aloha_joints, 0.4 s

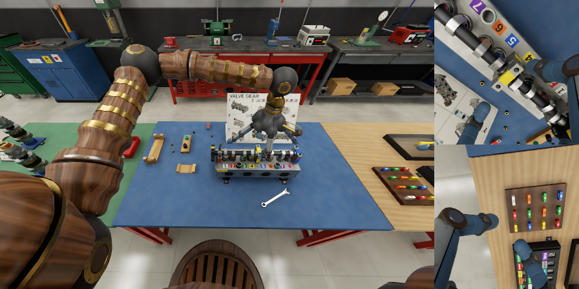R joints 93 106 -95 83 107 -87 31, 500 -796 257, 0 0 -100, 74 -67 0, 39, tips 0 -29 179, 145 0 158, 0 29 178, -140 0 163. L joints 14 103 -93 103 102 -84 97, 574 -108 210, 1 0 -100, -99 -16 -1, 80, tips 0 50 179, 146 0 157, 0 -50 179, -143 0 160. Torso joints 271. Base. Head 10 48. Camera 113 9 694, 65 12 -75, 18 -98 0
[0.244, 1.804, -1.627, 1.801, 1.774, -1.462, 1.697, 0.41, 0.000, 0.050, 0.179, 0.146, 0.000, 0.157, 0.000, -0.050, 0.179, -0.143, 0.000, 0.160, 1.625, 1.858, -1.658, 1.449, 1.865, -1.518, 0.537, 0.20, 0.000, -0.029, 0.179, 0.145, 0.000, 0.158, 0.000, 0.029, 0.178, -0.140, 0.000, 0.163, 0.271, 0.000, 0.000, 0.000, 0.176, 0.841]

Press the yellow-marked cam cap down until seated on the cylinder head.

[0.242, 1.772, -1.654, 1.809, 1.737, -1.443, 1.714, 0.36, 0.000, 0.044, 0.178, 0.144, 0.000, 0.158, 0.000, -0.043, 0.177, -0.145, 0.000, 0.158, 1.625, 1.858, -1.659, 1.449, 1.865, -1.518, 0.537, 0.20, 0.000, -0.029, 0.179, 0.145, 0.000, 0.158, 0.000, 0.029, 0.178, -0.146, 0.000, 0.157, 0.271, 0.000, 0.000, 0.000, 0.176, 0.841]
